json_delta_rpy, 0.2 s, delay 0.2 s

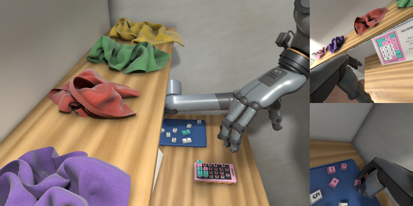R 460 -685 23, 0 0 -100, 6 -100 0, 3, tips 17 32 123, 25 60 125, 6 44 73, -13 40 64. L 500 0 393, 0 0 -100, -100 0 0, 96, tips 17 13 122, 29 -106 123, 6 -107 125, -18 -107 121. Camera 825 399 715, -27 -84 -47, -95 32 -3

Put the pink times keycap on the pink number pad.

{"right": {"position": {"x": -0.2, "y": 0.4, "z": 10.5}, "grip": 0.01}}
